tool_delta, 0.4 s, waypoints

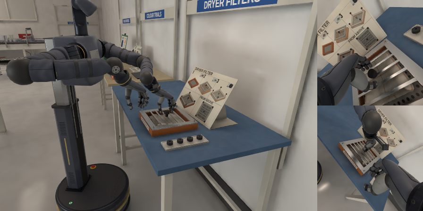R -106 346 906, 0 100 0, 77 0 64, 30, tips 15 24 124, 21 69 125, 4 69 125, -12 69 122, -28 72 109. L 46 451 1100, 2 100 1, -95 2 -31, 46, tips 15 -16 124, 21 -77 126, 4 -77 125, -12 -78 121, -28 -80 110. Base. Camera 1388, 0 36 93, 100 0 0

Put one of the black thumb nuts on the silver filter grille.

R500500500t500499500i500500500m500500500r500500500l500500500 L500499438500500500501t500500500i500500500m500499500r500501500l500500500 B500500500
